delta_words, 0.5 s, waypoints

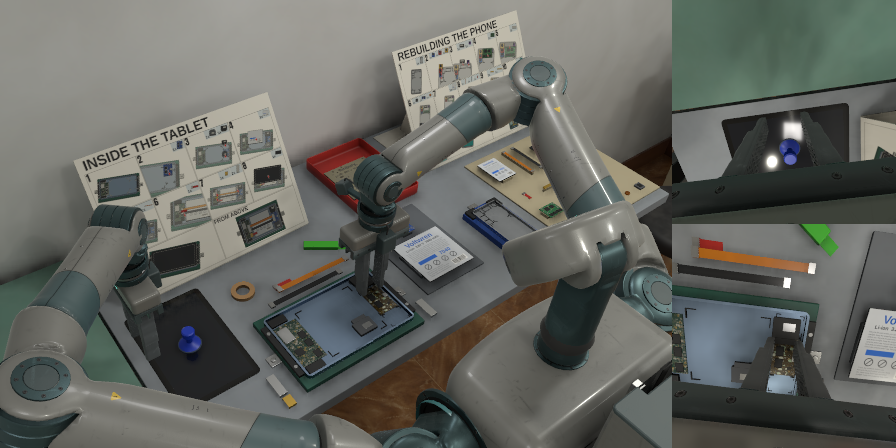R 96 982 931, 0 100 0, 82 0 57, 29. L -303 953 756, 0 100 -1, -59 1 81, 50. Camera 1022, 2 66 75, 100 -3 0

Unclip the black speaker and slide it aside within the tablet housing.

R left 39 down 2 near 45 tipaway 4 ccw 1 tipleft 3 close 29 L right 0 tipaway 0
